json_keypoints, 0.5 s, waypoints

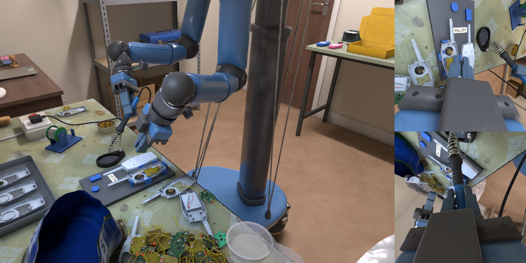R 403 181 151, -14 66 -74, -38 -72 -57, 22. L 363 389 141, 46 -31 -83, 22 -87 45, 6. Base. Camera 301 1057 552, -12 -87 -49, -99 14 0
{"right": {"points": [420.7, 101.7, 239.6, 411.4, 196.0, 163.1, 395.4, 165.8, 139.1]}, "left": {"points": [307.5, 426.0, 241.1, 365.6, 377.2, 147.1, 359.6, 400.2, 135.3]}, "base": [0.0, 0.0, 0.000]}

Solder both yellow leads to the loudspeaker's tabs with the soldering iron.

{"right": {"points": [414.3, 97.7, 249.0, 403.5, 189.2, 170.3, 390.6, 164.7, 150.9]}, "left": {"points": [307.5, 425.9, 241.1, 365.7, 376.4, 147.5, 359.4, 400.9, 134.9]}, "base": [-0.1, -0.1, 0.000]}
